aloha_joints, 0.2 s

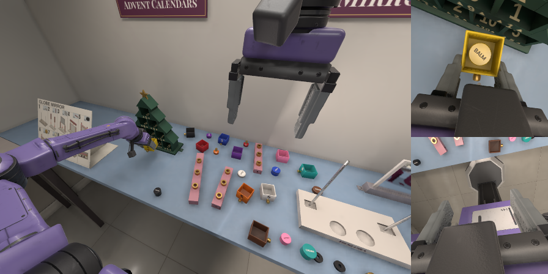R joints 151 6 80 67 92 143 -170, 358 22 1338, 0 0 -100, 0 -100 0, 94. L joints 149 77 19 94 -76 -59 41, 554 531 946, 46 9 -88, 20 -98 0, 53. Torso joints 741. Base. Camera 130 33 1469, 72 30 -62, 38 -93 0
[2.596, 1.351, 0.329, 1.634, -1.319, -1.032, 0.709, 0.56, 2.627, 0.112, 1.389, 1.166, 1.600, 2.492, -2.973, 1.00, 0.741, 0.000, 0.000, 0.000]

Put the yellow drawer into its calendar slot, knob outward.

[2.573, 1.368, 0.344, 1.567, -1.268, -1.008, 0.561, 0.54, 2.628, 0.112, 1.389, 1.166, 1.600, 2.492, -2.973, 1.00, 0.741, 0.000, 0.000, 0.000]
